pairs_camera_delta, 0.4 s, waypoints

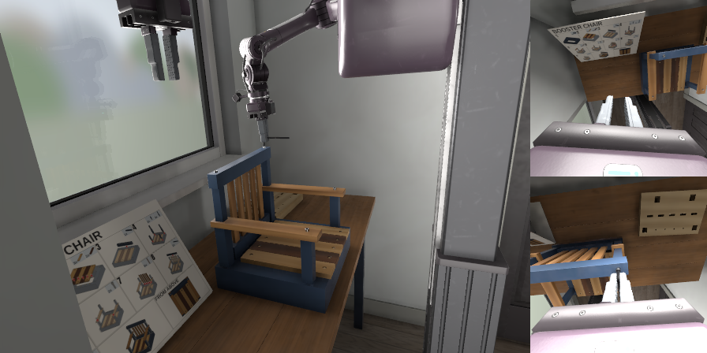R -1 -129 1046, 14 96 25, 43 -28 86, 5. L -173 -180 546, 7 96 29, 61 -27 74, 20. Base. Camera 546, -7 -96 -29

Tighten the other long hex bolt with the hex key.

R: position x=+0 y=+2 z=+0 rotation rx=+1.1 ry=+13.5 rz=+4.4 grip=-1 | L: position x=+0 y=+0 z=+0 rotation rx=+0.4 ry=+0.1 rz=-0.4 | base forward=+0 left=+0 turn_left=+0.0
